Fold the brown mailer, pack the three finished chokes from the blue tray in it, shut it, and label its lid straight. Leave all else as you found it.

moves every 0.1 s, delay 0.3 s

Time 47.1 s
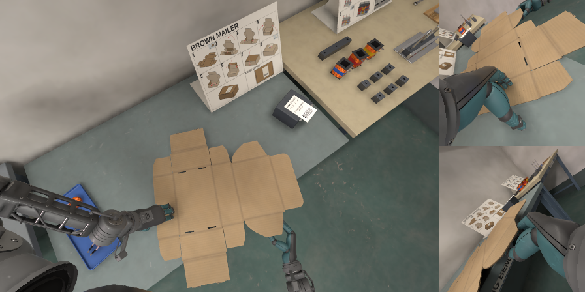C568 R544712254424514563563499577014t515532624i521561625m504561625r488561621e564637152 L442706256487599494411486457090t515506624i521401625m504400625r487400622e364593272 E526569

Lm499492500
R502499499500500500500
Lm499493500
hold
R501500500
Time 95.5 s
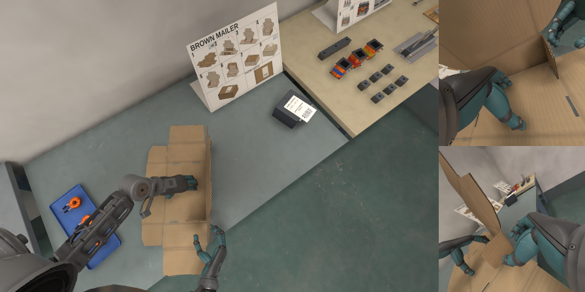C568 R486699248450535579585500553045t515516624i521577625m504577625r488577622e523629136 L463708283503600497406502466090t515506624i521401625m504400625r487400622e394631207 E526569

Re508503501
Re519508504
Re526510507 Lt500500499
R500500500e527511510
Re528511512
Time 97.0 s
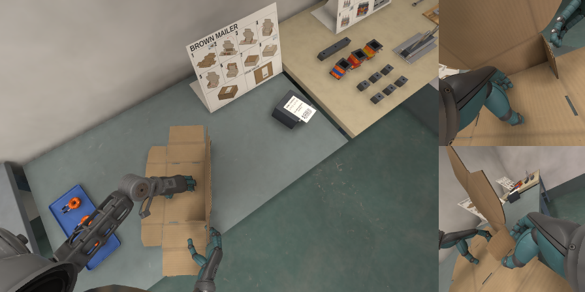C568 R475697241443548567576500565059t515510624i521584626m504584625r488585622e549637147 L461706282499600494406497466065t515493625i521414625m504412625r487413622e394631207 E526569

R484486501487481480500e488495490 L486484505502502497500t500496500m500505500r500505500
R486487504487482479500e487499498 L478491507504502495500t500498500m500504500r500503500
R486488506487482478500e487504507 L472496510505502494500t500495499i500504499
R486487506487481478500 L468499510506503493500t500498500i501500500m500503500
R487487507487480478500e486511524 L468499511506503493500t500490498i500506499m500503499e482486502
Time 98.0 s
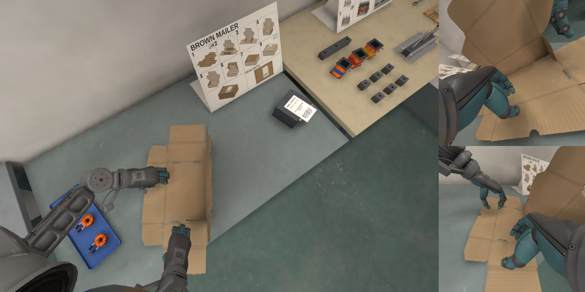C568 R461686242476597503521502598059t515510624i521584626m504584625r488585622e535640154 L439697291516598508405518474037t515478624i521427625m504426625r487425622e379620207 E526569

R520533525498494489500 L481510507504502495500
R515546512 L488516504503501497500
R510548505 L494519502
R506541501 L499518501
R503528501 L501515500
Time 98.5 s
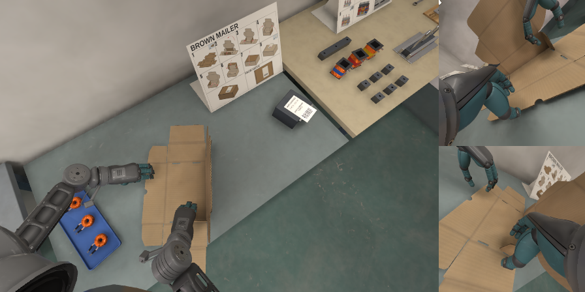C568 R471697257503600495507504600059t515510624i521584626m504584625r488585622e533644170 L427701295527595516407530480039t515480624i521425625m504426625r487425622e380621208 E526569

R501514500 L501509500500500500500
R501512496
Ri501506501
Ri501507501m500502501
Ri502508501 L501501499t499502501
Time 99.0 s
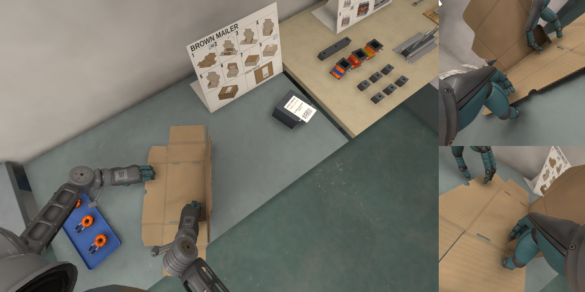C568 R472708259502600499507501600057t515510624i520580625m504583625r488585622e535644172 L427707296527595516407530480038t515479624i521425625m504426625r487425622e382624210 E526569

R501511495497499499500i502509501 L504502498
Ri502510501 L507503498t499503501
Rm500502501 L509504498t500502501
Ri503511501 L510503498
Rm500502501 L512499498
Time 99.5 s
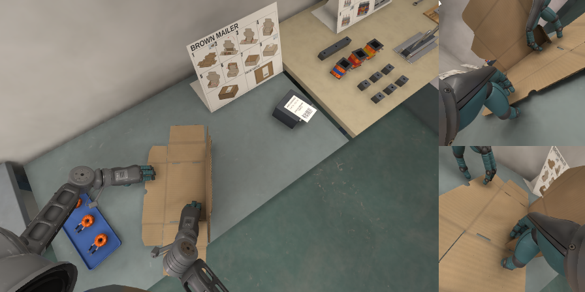C568 R472708259502600500507500600057t515510624i520580625m504584625r488585622e535644171 L428706296526595516407529480040t514481624i521425625m504426625r487425622e382624210 E526569

Rt500499500i503512501 L513494498t503499500
Ri504513500 L511487500500501499500t503499500
L508483501500503499500t503497500
Ri504513500 L509483501500504501500
Ri504513500 L511485500499505503500t502494499
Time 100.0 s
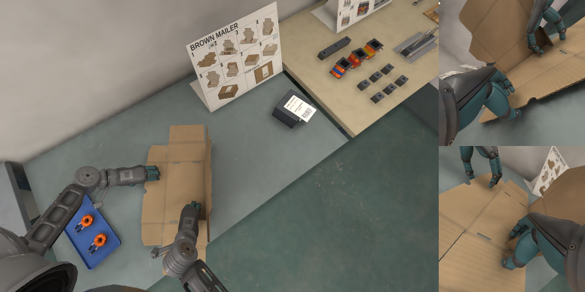C568 R472707258502600500507500600059t515509624i520582625m504585625r488585622e535644171 L433704295526595516406529480044t514485625i521425625m504426625r487425622e382624209 E526569

L514486500499505505500t502493499
Ri503513500 L516488500498505507500t502492499
L518489500497505508500t501491499
L520491501497505508500t501490499
L521493501498503508500t501490499
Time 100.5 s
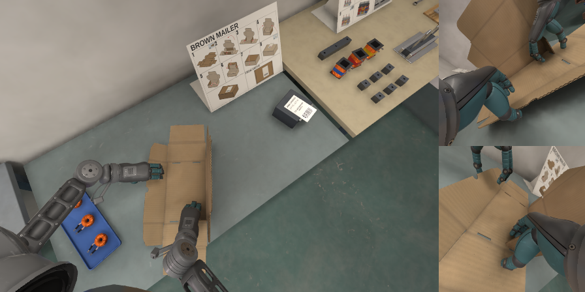C568 R472708258502600500507500600061t515509624i522584626m504585625r488585622e535644171 L439697295521597512403522488044t515485625i521425625m504426625r487425622e377621213 E526569

Ri502510499m501499500 L522495500497502508500t502490499
R502511497t500505500i500501500 L522497500497502508500t502491499
Rt500511500i499495500m501497500 L522499501497501508500t502491499
Rt501517499i499491500m501495500 L522500501495502507500t502491499
Rt501515499i499491500 L523502500494503506500
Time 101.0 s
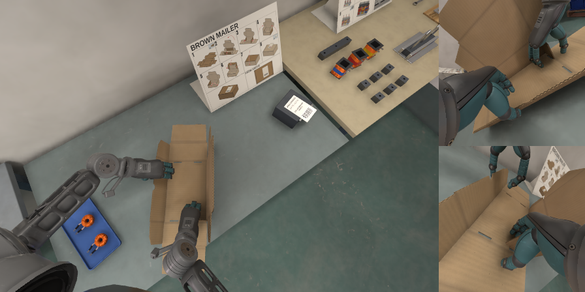C568 R472708258502600500507500600063t515509624i522588626m503586625r488585622e535644171 L448694295506600506400507493041t515482624i521425625m504426625r487425622e376622221 E526569

R503511496497500499500t501508499 L522506501496502506500
Rt500499500i500494500m500499500 L520509500498501505500
R503511493t500494500i500496500m500501500 L518511499t499495499
Rt500493501i500497500m500502500 L514510499t499496500
Rt500492501i500498500 L508507498t498498500
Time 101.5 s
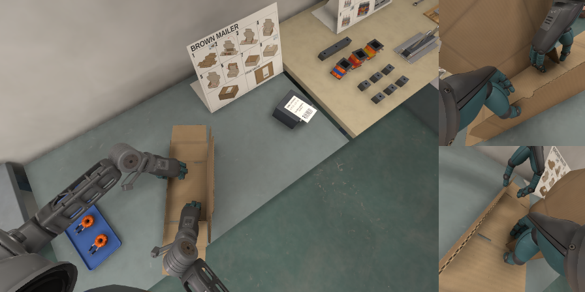C568 R472708259502600500507500600046t515522624i521584625m504581625r488585622e535644171 L458695296494600499400494496037t517478624i521425625m504426625r487425622e381628230 E526569

Rt500492501 L503504498t498499500
Rt500491501i500499501 Lt498500500
Lt498501500
Rt500491501 L501502499t498501500
Ri500499500m500501500 L504503500500501499500t498502500
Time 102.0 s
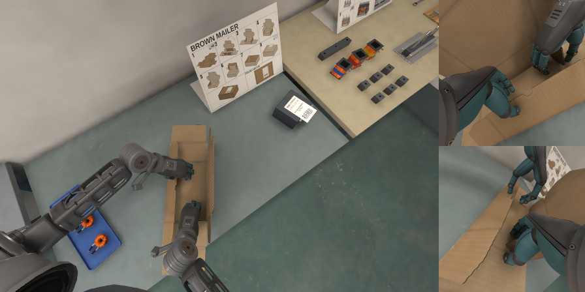C568 R472708259502600500507500600050t515518624i521584625m504582625r488585622e535644172 L461698296494600499400494496036t516477624i521425625m504426625r487425622e384630232 E526569

Rm500501500 L507504501500503498500
L508504501t499501500
L506505500
Lt498498500
hold
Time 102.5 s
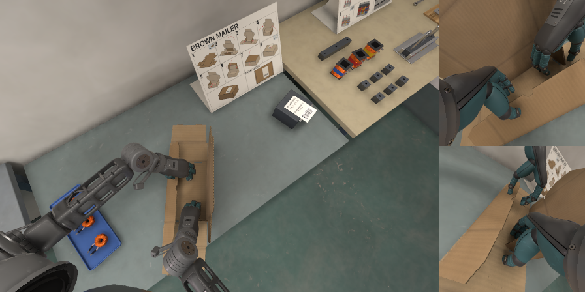C568 R472708259502600499507501600052t515516624i521585625m504583625r488585622e535644172 L463699296495600499400495499041t516482624i521425625m504426625r487425622e385631233 E526569

hold
Rt500494500 L497500499500500500500t499499500i500504500m500505500r500505500
L493499499500500502500
L489497499500500503500t499500500m500505500r500505500
L486496499500500504500i500503501m500505500r500505500
L485496498500500505500i500503501m500505500r500505500
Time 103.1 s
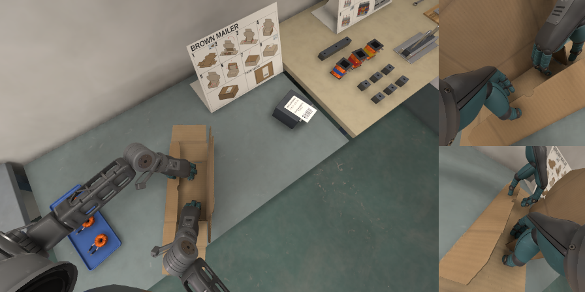C568 R472708259502600499507501600053t515515624i521585625m504583625r488585622e535644172 L462699296494600499400494499038t515482624i521428625m504430625r487429622e385631233 E526569

L485496499500500506500t500499500i500504500m500505500r500505500
L485498499500500506500i500506500m500505500r500505500
L486499498500500506500i500506500m500505500r500505500
L487499498500500505500i500505500m500505500r500505500
L489499499499500504500i500506500m500505500r500505500
